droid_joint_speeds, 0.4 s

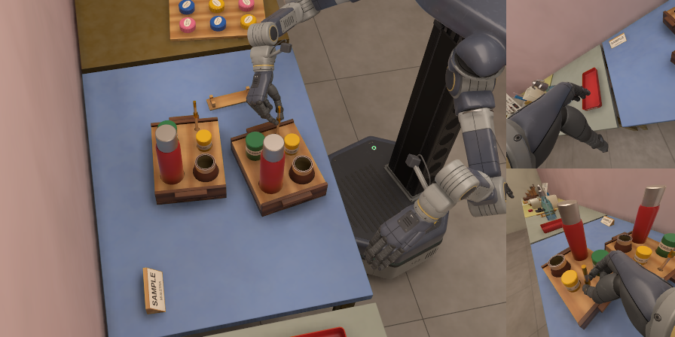R joints 55 45 -71 101 75 -65 22, 470 -59 124, -24 62 -74, 93 37 1, 0, tips 16 36 124, 16 58 125, 7 45 63, -10 43 56, -22 42 51. L joints 65 68 -33 87 56 -103 -6, 486 461 261, 0 0 -100, -100 0 0, 96, tips 15 12 123, 21 -106 124, 4 -106 125, -13 -107 122, -28 -104 102. Torso joints 542. Base. Camera 1120 920 1657, -28 -47 -84, -87 49 1

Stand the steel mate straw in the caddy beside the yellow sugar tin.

[0.00, 0.00, 0.00, 0.00, 0.00, 0.00, -0.01, 1.00, -0.001, -0.008, 0.003, -0.003, 0.008, 0.003, 0.000, 0.000, 0.000, 0.000, 0.000, 0.000, 0.000, 0.000, 0.000, 0.00, 0.00, 0.00, 0.00, 0.00, 0.00, 0.00, 0.00, 0.000, 0.000, 0.000, 0.000, 0.000, 0.000, 0.000, 0.000, 0.000, 0.000, 0.000, 0.000, 0.000, 0.000, 0.000, 0.000, 0.000, 0.000, 0.000]
